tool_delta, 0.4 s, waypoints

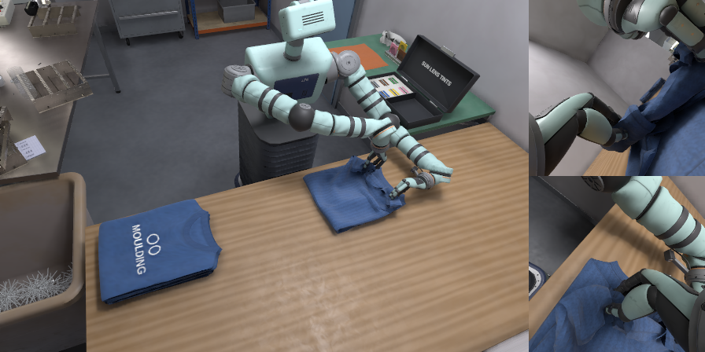R 436 930 871, -45 89 -5, 89 46 9, 3, tips 12 32 104, 18 47 105, 3 47 107. L 500 928 726, -67 66 -34, 60 75 29, 5, tips 12 -30 105, 17 -46 107, 4 -49 106. Base. Camera 985, 2 75 66, 100 -3 0

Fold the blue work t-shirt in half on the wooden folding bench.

R500500499493501502574t500463500i500537500m500537499 L500499498492501499572t501536499i501463499m499466500 B500500500
